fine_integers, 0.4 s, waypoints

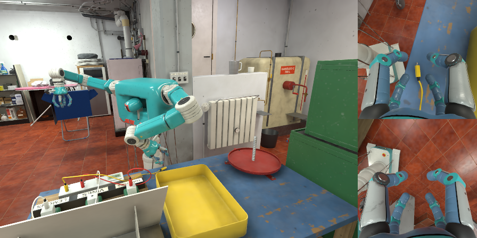R 377 -435 288, 0 0 -100, -54 -84 0, 48, tips 0 -31 123, 31 0 123, 0 30 123, -30 0 123. L 233 343 80, -65 20 -73, -29 83 48, 48, tips 0 31 123, 30 0 123, 0 -30 123, -31 0 124. Base. Camera 877 995 569, -74 -61 -30, -63 78 -3
37738,-43486,28758,30150,-8787,63,4790,0,-3082,12325,3051,0,12313,0,3047,12317,-3030,0,12348,23334,34303,7998,5992,-23793,-4985,4762,0,3055,12329,3041,0,12326,0,-3048,12345,-3084,0,12365,0,0,0

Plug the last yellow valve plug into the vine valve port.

37732,-43477,28761,30151,-8787,73,4798,0,-3004,12308,2984,0,12309,0,3091,12331,-3049,0,12354,23437,34402,5408,6496,-23367,-4884,1513,0,1262,11629,589,0,11326,0,-579,11245,-516,0,11265,1,1,-1
